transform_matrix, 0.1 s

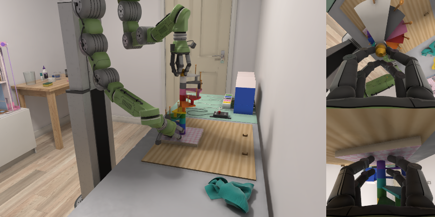R 467 -146 830, 20 77 -61, -97 26 0, 28, tips 18 -21 146, 18 23 146, -18 22 146, -18 -22 146. L 472 -94 1121, 0 0 -100, 77 -64 0, 18, tips 18 17 147, 18 -17 146, -18 -5 146, -18 5 146. Base. Camera 762 -1156 1310, -32 89 -31, 94 33 -1
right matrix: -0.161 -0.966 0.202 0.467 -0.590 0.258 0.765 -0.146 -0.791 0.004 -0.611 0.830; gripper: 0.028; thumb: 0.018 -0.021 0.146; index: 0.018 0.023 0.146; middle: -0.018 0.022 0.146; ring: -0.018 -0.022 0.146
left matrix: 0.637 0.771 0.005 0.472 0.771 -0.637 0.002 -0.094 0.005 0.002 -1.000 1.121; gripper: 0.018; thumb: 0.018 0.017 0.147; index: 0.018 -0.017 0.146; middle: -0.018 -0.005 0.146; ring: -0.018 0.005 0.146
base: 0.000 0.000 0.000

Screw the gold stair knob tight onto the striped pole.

right matrix: -0.157 -0.967 0.203 0.466 -0.593 0.256 0.763 -0.145 -0.789 -0.001 -0.614 0.825; thumb: 0.018 -0.022 0.146; index: 0.018 0.022 0.147
left matrix: 0.921 0.390 -0.004 0.468 0.390 -0.921 0.004 -0.088 -0.002 -0.005 -1.000 1.122; gripper: 0.004; thumb: 0.018 0.000 0.140; index: 0.018 0.006 0.136; middle: -0.018 0.019 0.133; ring: -0.018 -0.019 0.133
